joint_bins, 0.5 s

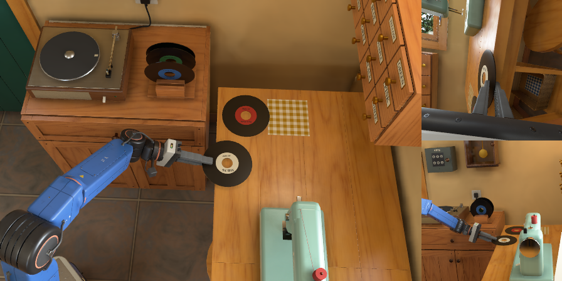R joints -23 17 111 -85 61 33, 1027 -10 763, 65 -67 -36, -25 26 -93, 12. Camera 631 -438 2131, 30 32 -90, 73 -68 1

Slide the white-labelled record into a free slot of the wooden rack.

128 126 125 131 128 122 1
